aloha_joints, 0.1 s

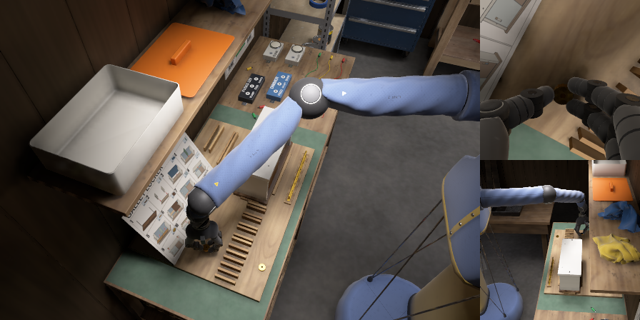R joints 89 -4 -125 54 -60 18 -47, 917 105 63, 0 0 -100, -94 -35 0, 15, tips 0 -19 177, 15 19 177, -15 19 178. Torso joints 901. Base. Camera 660 635 1332, 14 -59 -79, -98 -21 -1
[1.547, -0.067, -2.177, 0.948, -1.039, 0.312, -0.816, 0.10, 0.000, -0.019, 0.177, 0.015, 0.019, 0.177, -0.015, 0.019, 0.178, 0.901, 0.000, 0.000, 0.000]

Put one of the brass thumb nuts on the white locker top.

[1.569, -0.044, -2.175, 0.993, -1.037, 0.316, -0.844, 0.01, 0.000, -0.010, 0.173, 0.015, 0.012, 0.175, -0.015, 0.012, 0.175, 0.901, 0.000, 0.000, 0.000]
